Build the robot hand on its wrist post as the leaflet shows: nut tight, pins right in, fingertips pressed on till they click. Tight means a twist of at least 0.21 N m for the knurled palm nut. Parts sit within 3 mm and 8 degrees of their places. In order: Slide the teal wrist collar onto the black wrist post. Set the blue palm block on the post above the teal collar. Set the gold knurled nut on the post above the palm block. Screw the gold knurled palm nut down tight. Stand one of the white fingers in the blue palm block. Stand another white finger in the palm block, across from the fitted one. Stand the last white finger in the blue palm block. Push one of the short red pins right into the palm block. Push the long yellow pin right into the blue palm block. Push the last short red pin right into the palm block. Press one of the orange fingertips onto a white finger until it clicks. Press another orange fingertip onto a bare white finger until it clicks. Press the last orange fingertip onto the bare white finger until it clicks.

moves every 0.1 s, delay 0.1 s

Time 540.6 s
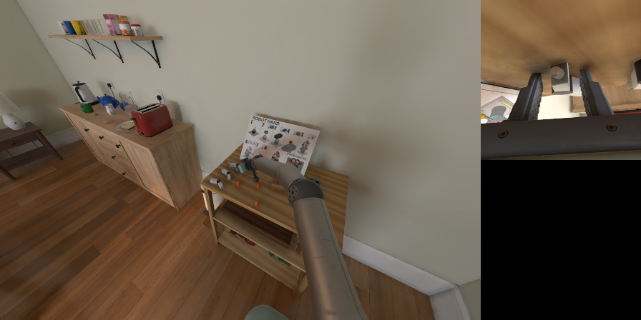C539 R500668442459568560417500444020e548594326

hold
hold
hold
R500491500e503496499
R501481499
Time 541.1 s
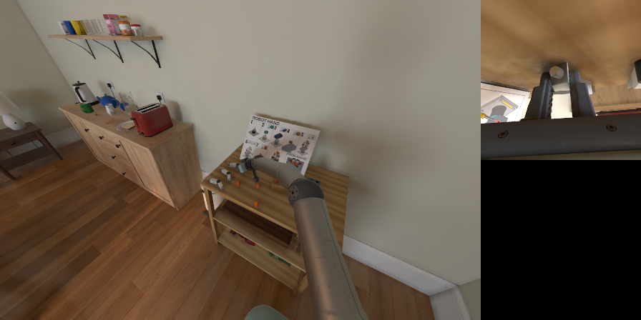C539 R500667441459568560417500444017e549593326

R510472494498500496500
R522468488496501491500
R533463482493501486500
R541462477491501483500
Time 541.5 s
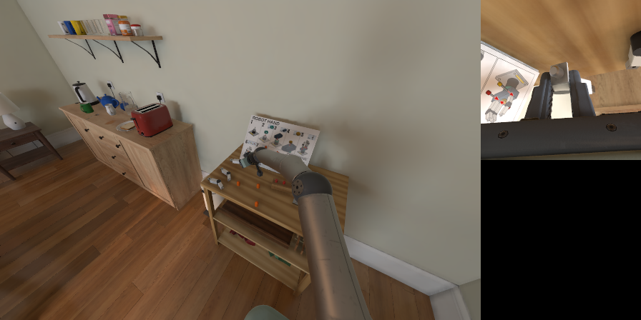C539 R506656438466574558417505444017e548583323

R545462475490501482500
R547463475489502481500
R548464474489501480500
R550465473489501480500e499479485
